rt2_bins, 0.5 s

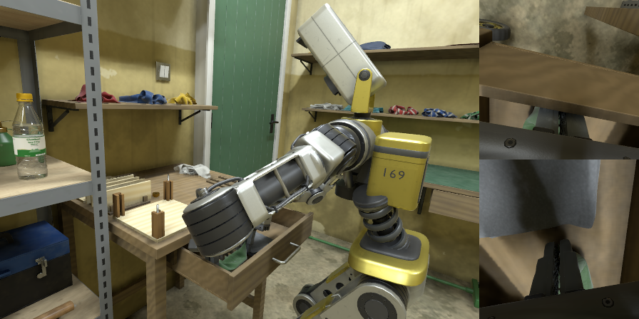R 300 126 715, 0 28 -96, -100 -1 0, 4. L 299 290 713, 0 -5 -100, 100 0 0, 4. Base. Camera -130 791 1182, 57 -79 -22, -80 -59 6

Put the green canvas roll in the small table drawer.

0 126 128 118 125 128 128 248 126 128 118 128 128 128 250 128 128 128
